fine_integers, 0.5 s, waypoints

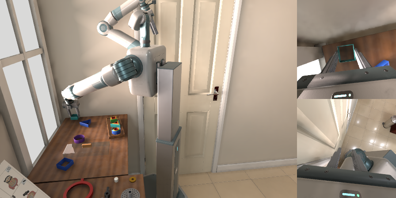R 108 -316 735, -32 -26 -91, -63 77 0, 41. L 771 -18 37, 12 -27 -96, -91 -42 0, 60. Base. Camera -437 1117 807, 36 -85 -38, -92 -39 -2
10816,-31565,73509,9196,-25742,2017,4144,77114,-1763,3706,24901,-15992,3754,6021,0,0,0

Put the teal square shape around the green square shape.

10779,-31468,73535,9195,-25742,2033,4144,70106,-3109,9465,21984,-19278,3277,5746,3,-1,0
